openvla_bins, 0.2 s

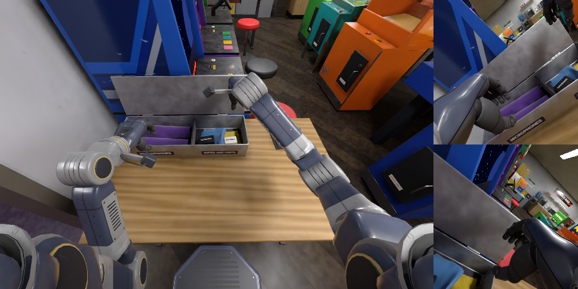R 61 -175 642, -1 31 95, -2 -95 31, 56, tips 14 12 124, 21 82 126, 4 82 125, -13 82 122, -27 85 109. L -219 -17 546, 4 22 97, -7 97 -22, 32, tips 15 -23 125, 21 -71 125, 4 -70 125, -12 -70 122, -27 -73 109. Base. Head 0 52. Camera 644, 0 -61 -79

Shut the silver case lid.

127 108 121 136 128 128 148 128 128 128 128 128 128 128 128 128 128 128 128 128 128 128 128 128 128 128 128 128 85 128 128 128 128 128 128 128 128 128 128 128 128 128 128 128 128 128 128 128 128
